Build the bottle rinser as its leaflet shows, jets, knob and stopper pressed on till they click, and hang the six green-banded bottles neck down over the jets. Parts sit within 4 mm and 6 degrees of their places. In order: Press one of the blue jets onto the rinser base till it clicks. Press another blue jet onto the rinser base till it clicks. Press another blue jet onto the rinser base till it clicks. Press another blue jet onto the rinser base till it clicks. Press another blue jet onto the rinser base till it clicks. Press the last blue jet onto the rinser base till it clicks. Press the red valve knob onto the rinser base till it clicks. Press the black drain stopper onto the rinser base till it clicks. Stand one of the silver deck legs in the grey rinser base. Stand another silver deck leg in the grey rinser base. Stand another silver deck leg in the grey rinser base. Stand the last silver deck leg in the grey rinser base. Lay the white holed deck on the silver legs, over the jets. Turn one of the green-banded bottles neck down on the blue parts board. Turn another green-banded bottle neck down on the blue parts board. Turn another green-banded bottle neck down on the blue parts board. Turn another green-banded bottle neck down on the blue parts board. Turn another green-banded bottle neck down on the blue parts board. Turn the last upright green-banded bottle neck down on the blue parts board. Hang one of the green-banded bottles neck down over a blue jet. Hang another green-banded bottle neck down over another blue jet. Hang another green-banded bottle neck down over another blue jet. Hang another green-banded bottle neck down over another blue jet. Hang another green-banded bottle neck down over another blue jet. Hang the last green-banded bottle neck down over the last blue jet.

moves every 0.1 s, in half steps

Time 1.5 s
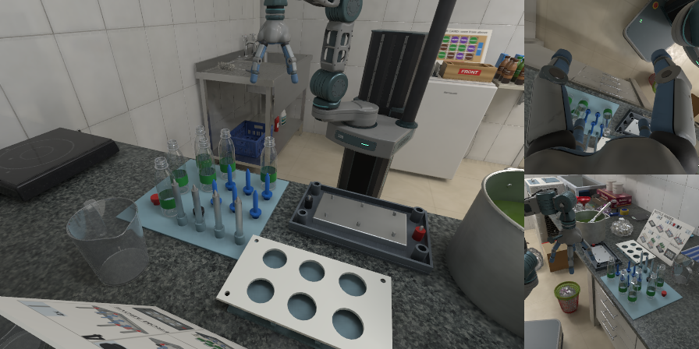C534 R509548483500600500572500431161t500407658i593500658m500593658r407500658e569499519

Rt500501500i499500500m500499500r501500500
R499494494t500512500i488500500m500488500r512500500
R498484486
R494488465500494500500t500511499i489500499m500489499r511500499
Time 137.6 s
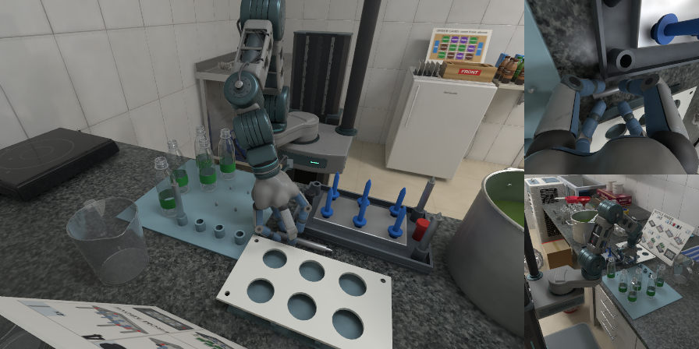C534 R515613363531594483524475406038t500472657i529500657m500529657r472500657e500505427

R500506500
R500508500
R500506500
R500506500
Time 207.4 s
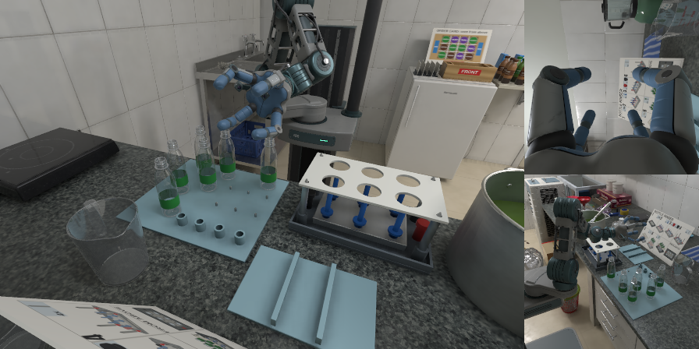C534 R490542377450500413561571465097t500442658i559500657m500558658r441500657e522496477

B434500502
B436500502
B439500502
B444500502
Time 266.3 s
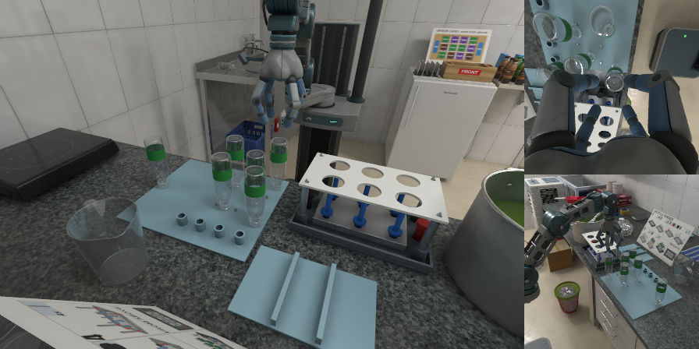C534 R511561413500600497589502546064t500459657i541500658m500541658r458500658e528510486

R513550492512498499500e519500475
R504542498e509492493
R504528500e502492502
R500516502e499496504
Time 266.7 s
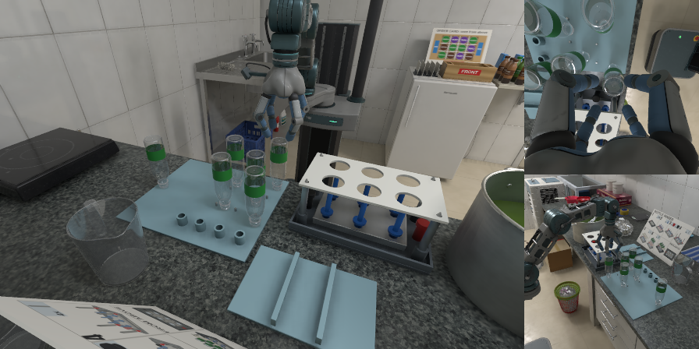C534 R512569413500600500588500547064t500459657i541500658m500541658r458500658e530510482

R498506500
hold
hold
hold
R499514504
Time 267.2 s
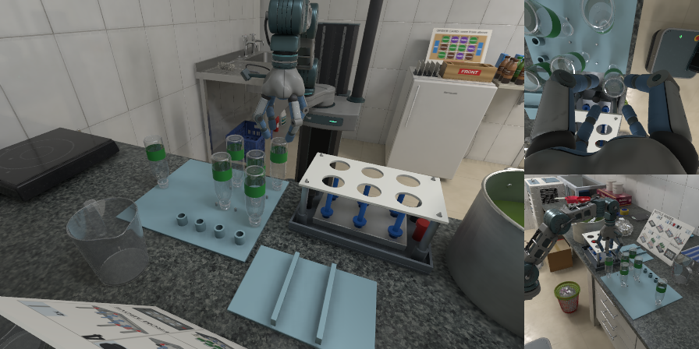C534 R512569413500600500589500546064t500459657i541500658m500541658r458500658e530509483

R499530508
R499544508
R499548506
R500542502
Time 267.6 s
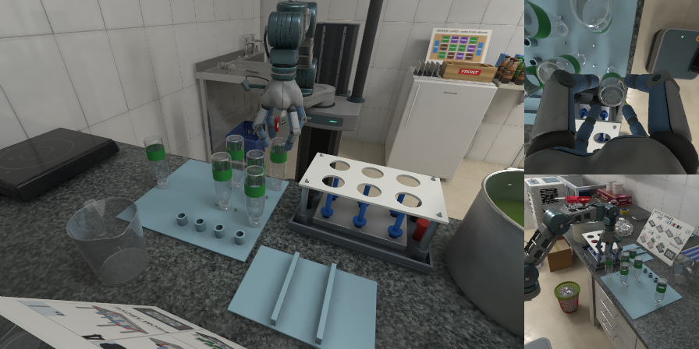C534 R512577414500600500589500546064t500459657i541500658m500541658r458500658e529509484

R500530500t500505500i494500500m500494500r507500500
R500516500t500511500i488500500m500488500r513500500
Rt500511500i488500500m500488500
Rt500512500i488500500m500488500r512500500
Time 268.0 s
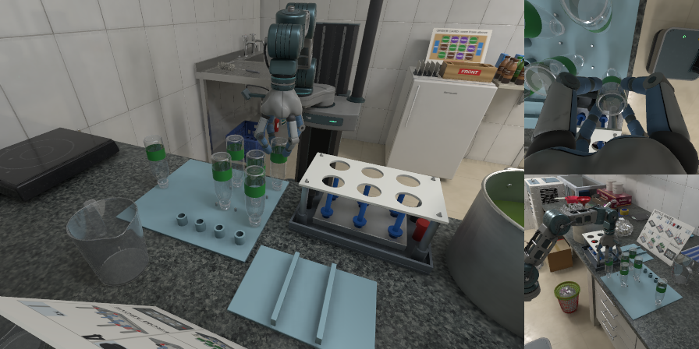C534 R512582414500600500589500546047t500467657i533500658m500533658r467500658e529509484

Rt500500499i497500498m500497498r503500498
Rt500503498i492500496m500493496r508500496
R500498500t500503497i491500495m500491495r509500495
R500484500m500492497
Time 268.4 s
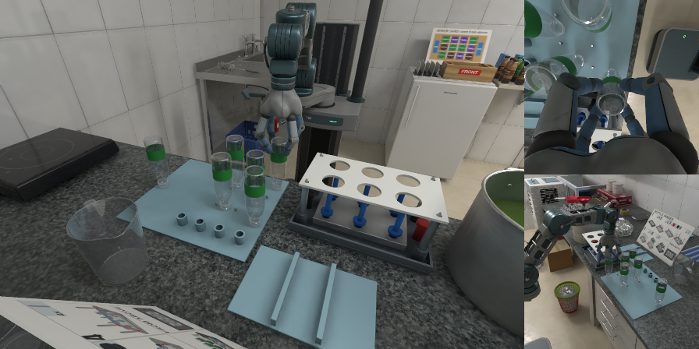C534 R512581414500600500589500546045t500468657i532500657m500532657r469500657e529509484

R502470502i492500497r508500497
R516456514500498500500
R534448530500496500500
R561450551500490500500
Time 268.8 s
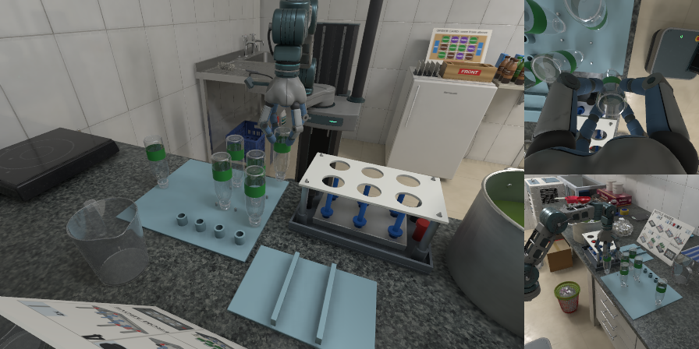C534 R515573417500600500588500548045t500468657i532500657m500532657r469500657e531505488

R584458564500484500500
R604458562502478500500
R615456548502476500500
R623456533502474500500
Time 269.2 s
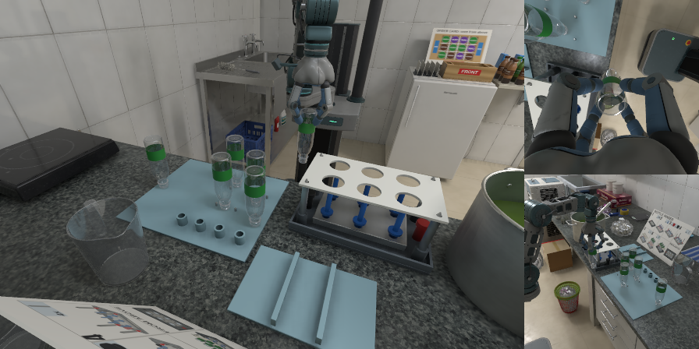C534 R535564429499600499580501560045t500468657i532500657m500532657r469500657e538496501

R628456523502470498500
R629454516502468498500
R626454511502468500500
R626454509502470500500
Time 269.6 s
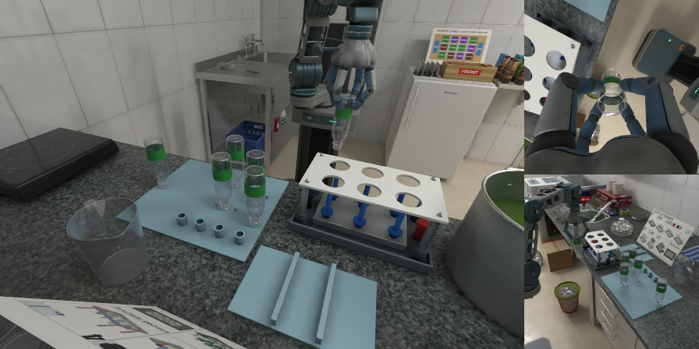C534 R562554433500600500566500576045t500468657i532500657m500532657r469500657e548494504

R628456508500470500500e561498486
R626456509500472500500e573496487
R622458511500474500500
R614462510502478500500
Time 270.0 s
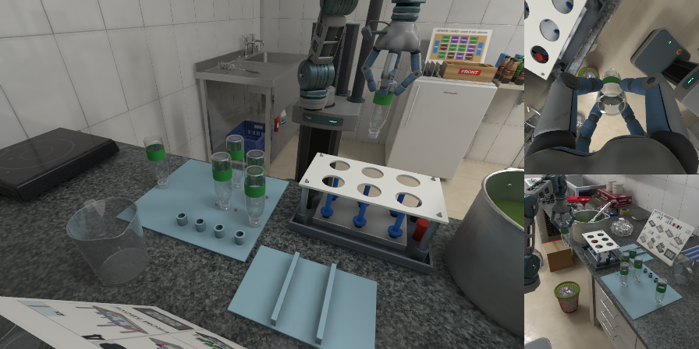C534 R588545435500600499549500587045t500468657i532500657m500532657r469500657e562494501

R598466508502484500500
R581470506500488500500
R567478504500490500500
R545486505
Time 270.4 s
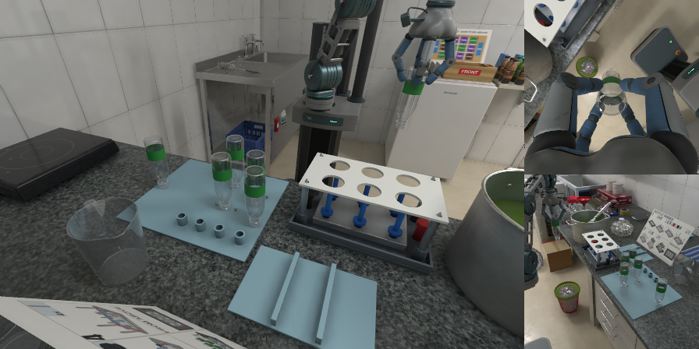C534 R606539436500600500540500592045t500468657i532500657m500532657r469500657e573495496

R529492503
R514496500
R506500501
hold
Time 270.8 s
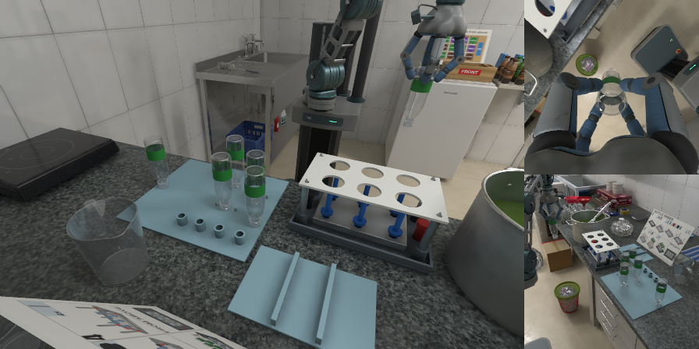C534 R610538436500600500539500592045t500468657i532500657m500532657r469500657e576496495

R500500500
hold
R500500500500498500500
hold
hold
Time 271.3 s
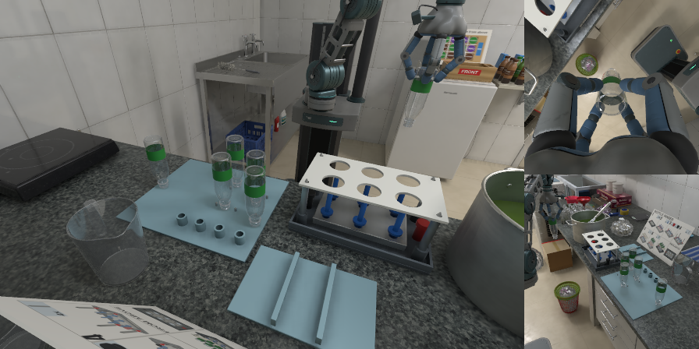C534 R610538436500600500538500592045t500468657i532500657m500532657r469500657e576496495

hold
B506500500
B516500500
B527500499
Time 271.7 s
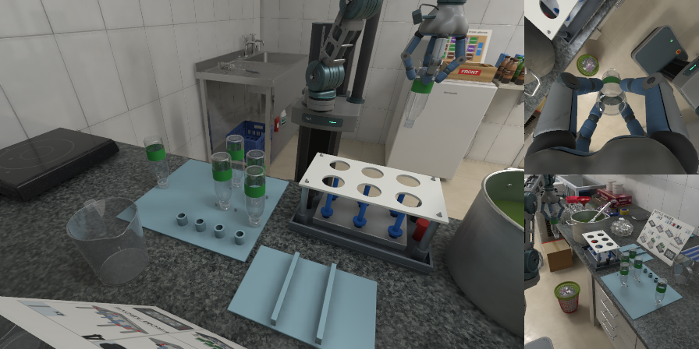C534 R609538432500600500538500592045t500468657i532500657m500532657r469500657e575496492

B537500498
B546500498
B553500498
B559500498
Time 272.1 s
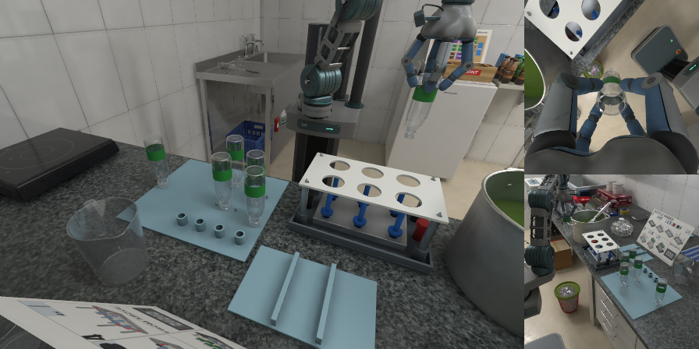C534 R600538412500600500539500592045t500468657i532500657m500532657r469500657e567496474

B563500498
B566500498
B566500498
B563500498
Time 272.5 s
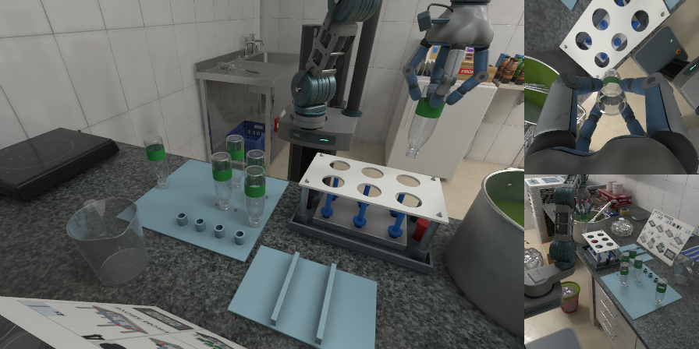C534 R589538385500600500539500592045t500468657i532500657m500532657r469500657e556496448

Ri493499497r507499497 B558500498
Ri493499497r507499497 B553500498
Ri492499497r507499497 B546500498
Ri492499498r507499498 B536500499
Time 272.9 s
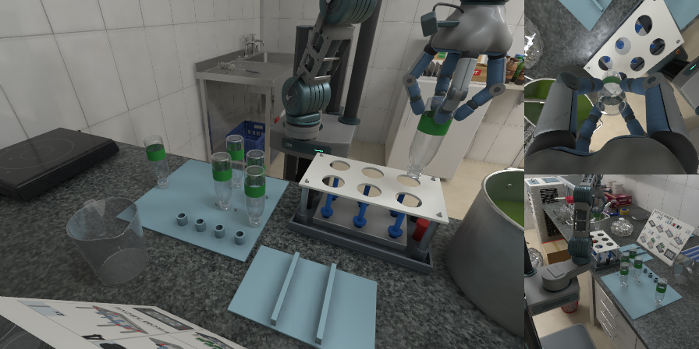C534 R580538364500600500540500592045t500468656i532500657m500532657r469500657e547496426

Ri492499498r508499498 B526500500
Ri492499498r508499498 B515500500
Ri492499497r508499497
Ri492499497r508499497
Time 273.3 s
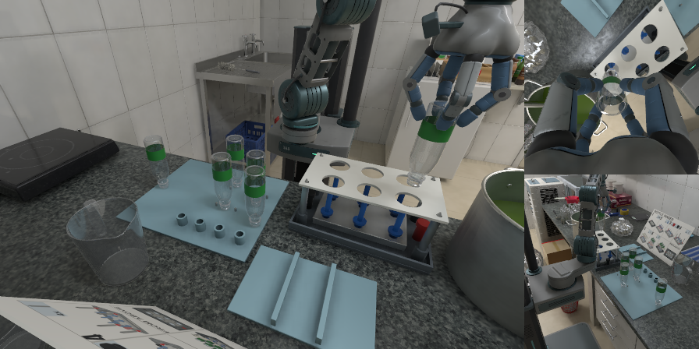C534 R577538360500600500540500592045t500468656i532500657m500532657r469500657e544496419

Ri492499497r508499497
Ri492499497r507499497
Ri492499497r507499497
Ri492499497r507499497
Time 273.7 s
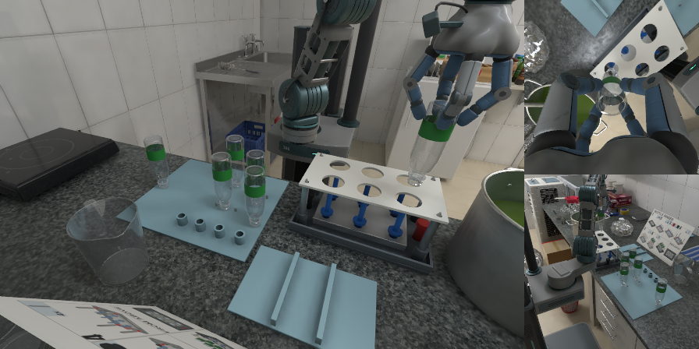C534 R578538360500600500540500592045t500468656i532500657m500532657r469500657e544496419

Ri492499498r508499498
Ri492499498r508499498
Ri492498497r508498498
Ri492498497r507498497
Ri492498497r507498497
R500500500i492498497r508498497
R500502500i492498497r507498498
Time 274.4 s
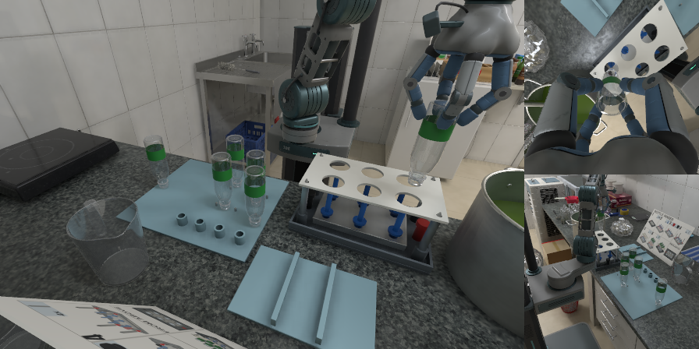C534 R578538360500600500540500592045t500468656i532500657m500532657r469500657e544496419

R500516500i492498497r507498498
R500534500i492498497r507498498
R500536500i493498497r508498497
R500526500t500504499i493498497r508498497
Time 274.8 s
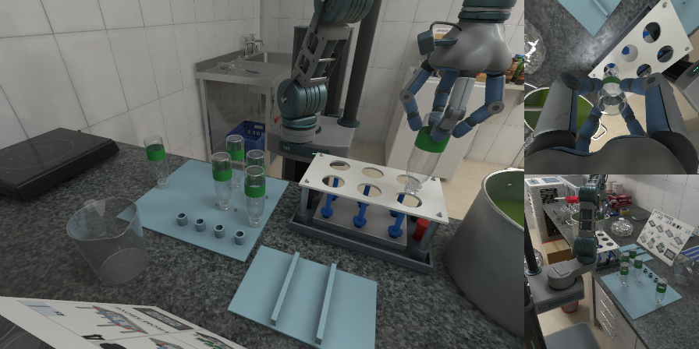C534 R578544360500600500540500592045t500468656i532500657m500532657r469500657e542496420

R502514500i492498498r508498498
R500506500i492498498r507498498
R500502500i492498498r507498498
Ri492498497r508498497
R500500500i492498497r508498497
Ri492498497r508498497
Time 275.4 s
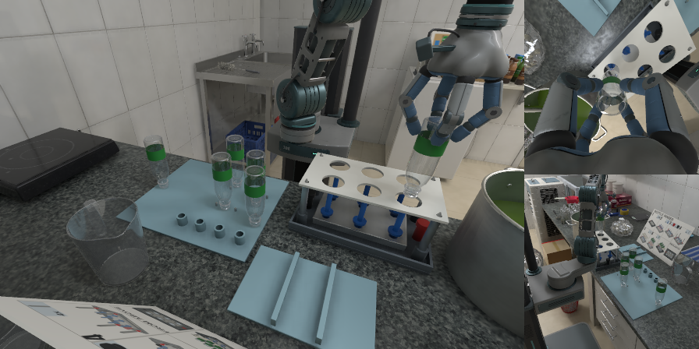C534 R578545360500600500540500592045t500468657i532500657m500532657r469500657e542496420

Ri492498497r507498497
Ri492498497r507498497
Ri492498497r507498498
R500506500i492498497r507498498
R500522502i492498497r507498498
R500538502i492498498r508498498
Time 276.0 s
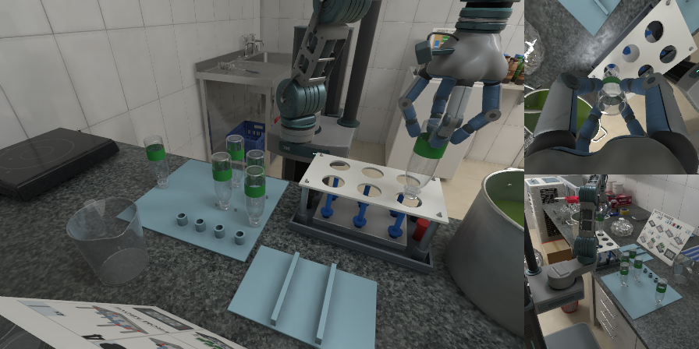C534 R578547360500600500540500592045t500468657i532500657m500532657r468500657e542496421

R500552500i492498498r508498498
R500560500i492498498r508498498
R500562502i492498497r507498497
R500560500i492498497r507498498
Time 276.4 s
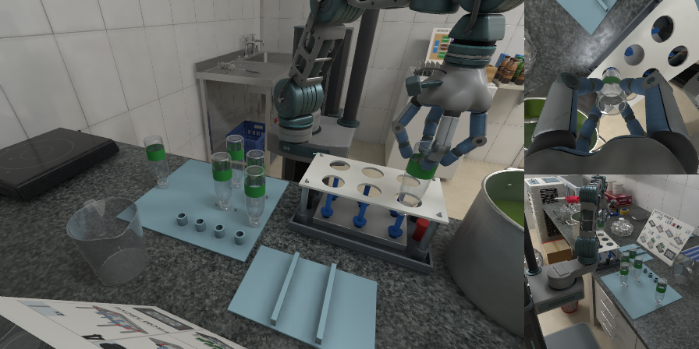C534 R578559360500600500540500592045t500468657i532500657m500532657r469500657e540496421

R500556500i492498497r507498498
R500548500i492498497r507498498
R498536500i492498497r508498497
R498524500t500502499i495499498m500496498r505499498
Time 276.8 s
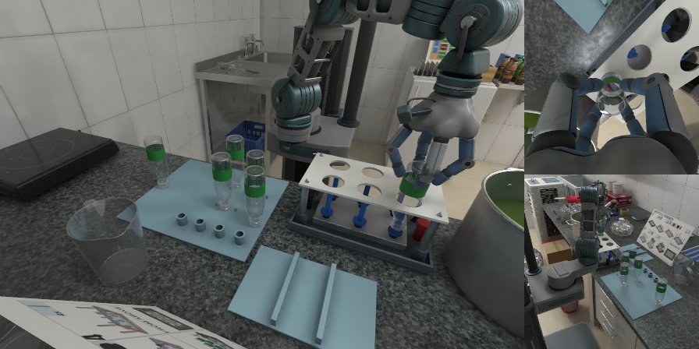C534 R578570360500600500540500592045t500468657i532500657m500532657r468500657e540496420

Rt500501500i499500500m500499500r501500500
Rt500498500i502500500m500502500r498500500
R500500500t500496500i504500500m500504500r496500500
Rt500494500i506500500m500506500r493500500
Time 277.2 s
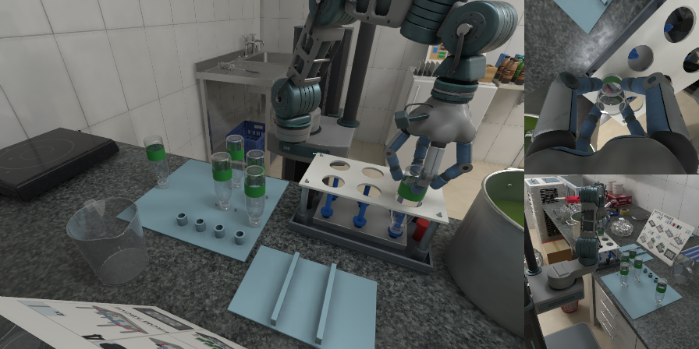C534 R578571360500600500540500592049t500466657i534500657m500534657r466500657e540496420

Ri506500500
Ri504500500
Rm500502500
R500494502t500497501i502500500m500503500r497500500
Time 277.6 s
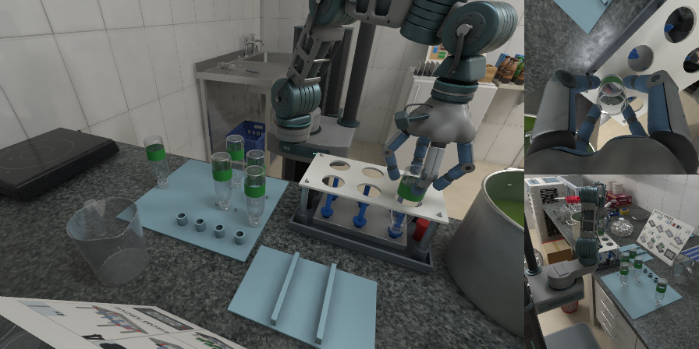C534 R578571360500600500540500592059t500461657i539500657m500539657r461500658e540497420

R500480500i502500500
R498462500
R490444501
R468442506500502500500
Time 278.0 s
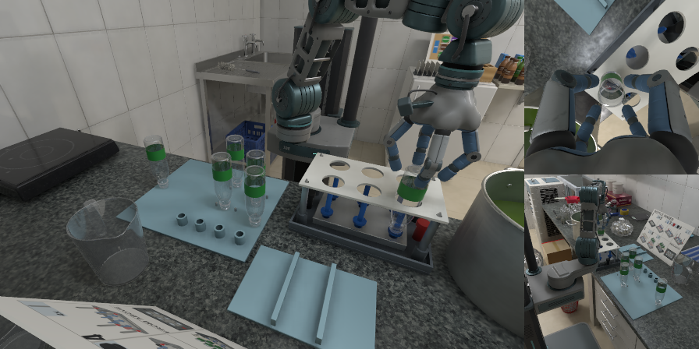C534 R577564360500600500540500592064t500459658i541500657m500541657r458500658e539496421

R429460513500508500500
R392484519500514500500
R372498524500520500500
R370502524502522500500
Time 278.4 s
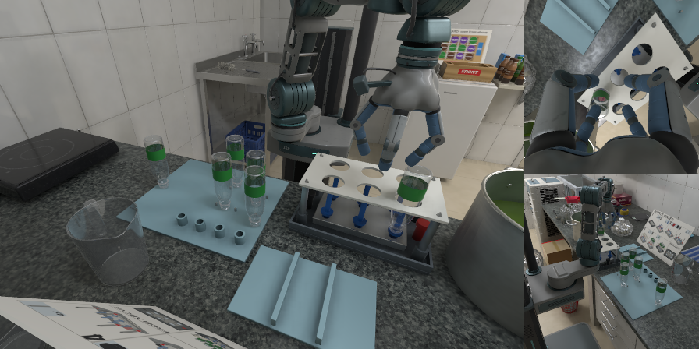C534 R558559364500600500548500588064t500459658i541500657m500541657r458500658e527492430

R372504524502524500500
R370506522500526502500
R368504524500528502500
R370504524500528500500
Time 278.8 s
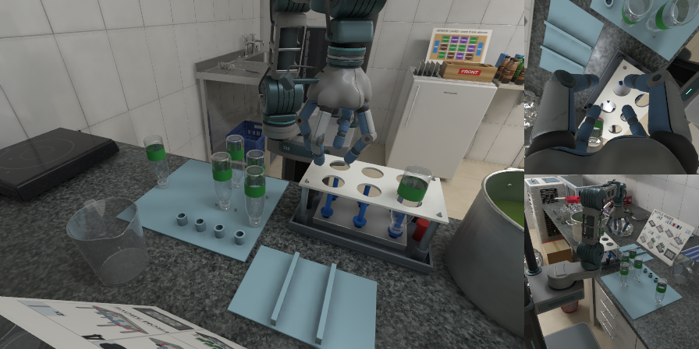C534 R530560369500600500563500577064t500459658i541500657m500541657r458500658e515491439

R372504522502526500500
R378504521502522502500
R392506519500516502500
R409512517500512502500
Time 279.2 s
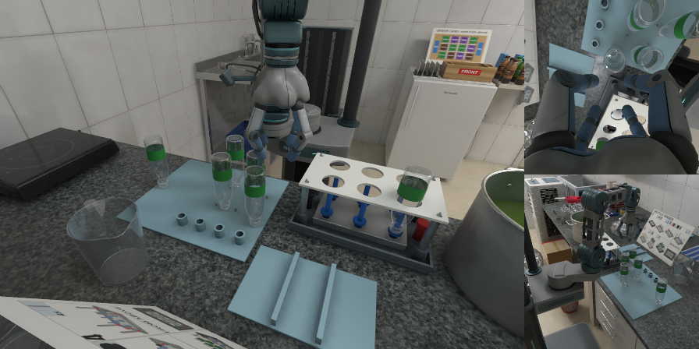C534 R505561373500600500575500566064t500458658i541500657m500541657r458500658e507491445

R437528514
R465538506
R486534502
R498524500
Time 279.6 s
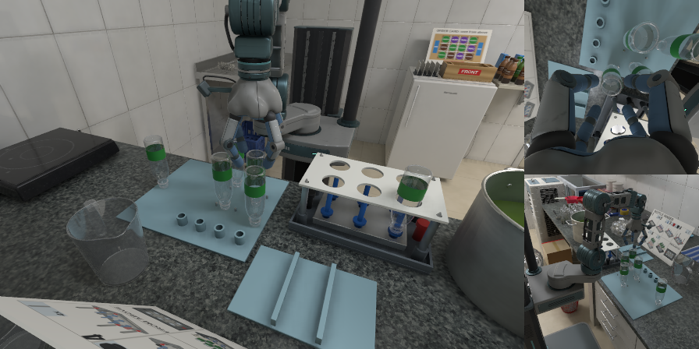C534 R496568375500600501577499564064t500458658i541500657m500541657r458500658e504491445

R502512500
R500506500
hold
hold
